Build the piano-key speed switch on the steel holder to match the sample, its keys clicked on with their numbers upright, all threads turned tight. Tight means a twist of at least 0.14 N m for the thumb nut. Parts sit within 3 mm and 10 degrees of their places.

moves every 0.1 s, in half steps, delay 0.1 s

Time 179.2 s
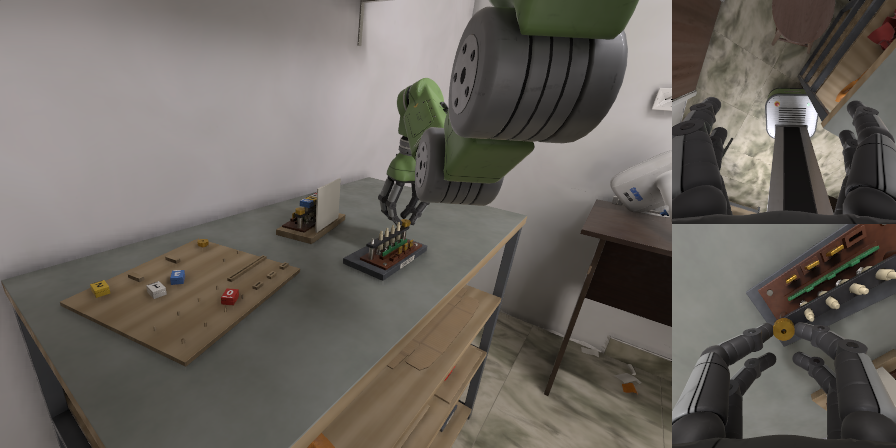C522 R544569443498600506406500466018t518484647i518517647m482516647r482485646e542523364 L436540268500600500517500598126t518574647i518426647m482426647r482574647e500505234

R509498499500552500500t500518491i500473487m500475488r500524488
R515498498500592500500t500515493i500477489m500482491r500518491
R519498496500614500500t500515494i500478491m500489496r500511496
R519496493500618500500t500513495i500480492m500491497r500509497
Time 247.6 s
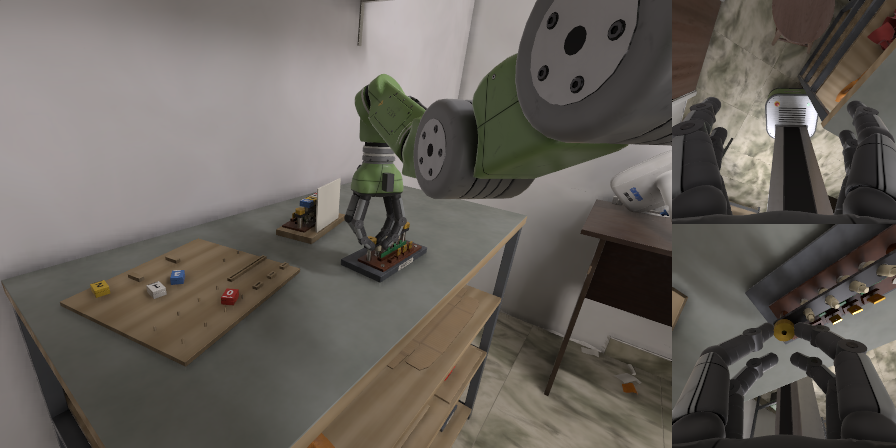C522 R524569408503599488597500524016t519484646i518516646m482509643r482491644e536514339 L436540268500600500517500598126t518574647i518426647m482426647r482574647e500506234

R486498499500614500500t500520491i500470485m500481490r500519490e503516498
R487498501500618500500t500518492i500472487m500484492r500516492
R487498506500616500500t500516493i500474488m500486493r500514493
R488498507500618500500t500515494i500476489m500488494r500513494
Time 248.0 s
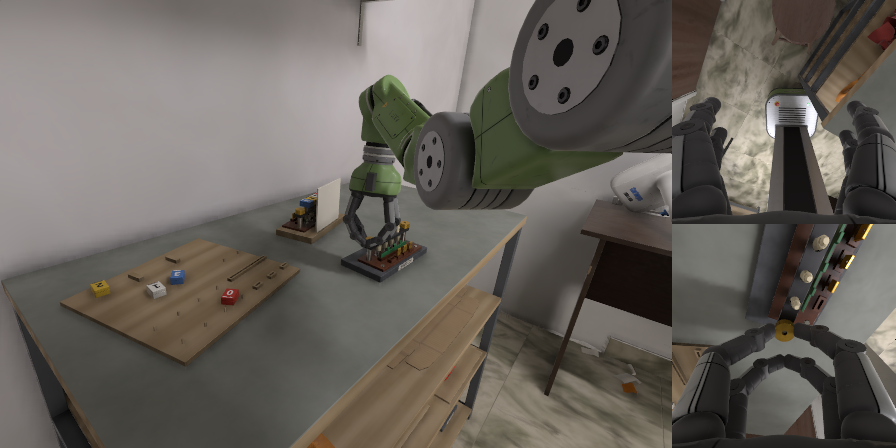C522 R520569408493599491579500439015t519485646i518516646m482505642r482495642e537518339 L436540268500600500517500598126t518574647i518426647m482426647r482574647e500506234

R492498510501618502500t500513494i500478490m500489495r500511495
R493498511501618502500t500512495i500480492m500491496r500509496
R497498514500618500500t499511496i500481493m500492497r500508497
R498498513500610500500t499510496i500483493m500494497r500506497
